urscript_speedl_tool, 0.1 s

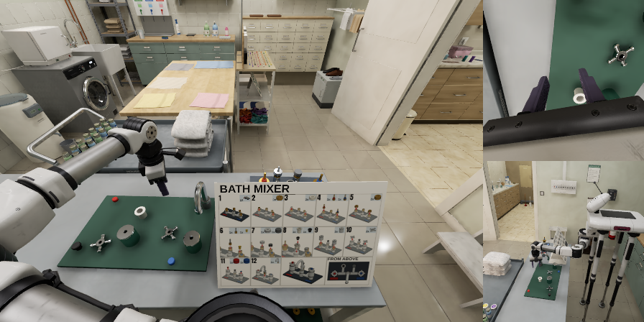R -266 492 428, 1 100 1, 35 0 -94, 50. Base. Camera 1462, 0 66 75, 100 0 0

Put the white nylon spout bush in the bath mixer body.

speedl(in_tool([-0.245, 0.043, 0.020, -0.02, -0.04, -0.13]), a=5)
rq_move(140)
set_base([0.000, 0.000, 0.00])
